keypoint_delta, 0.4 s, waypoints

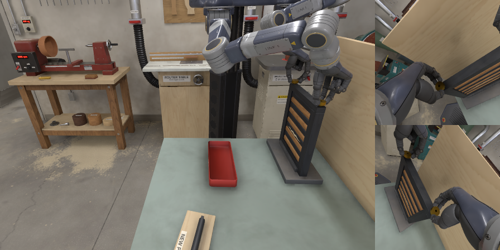R 402 265 641, 1 100 0, 86 -1 52, 19, tips 15 28 124, 24 62 126, 6 63 126, -10 42 56, -22 42 51. L 417 266 862, 0 100 0, -100 0 6, 19, tips 15 -28 124, 24 -63 125, 6 -61 125, -10 -42 56, -22 -42 51. Base. Camera 578, -1 47 88, 100 3 0

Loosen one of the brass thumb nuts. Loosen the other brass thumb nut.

R501500499516499505481500501t501521493i498488496m500490496r500500500l501499501 L502499499513500494482501511t503480494i498509497m500509496r500500501l501501501 B500500500
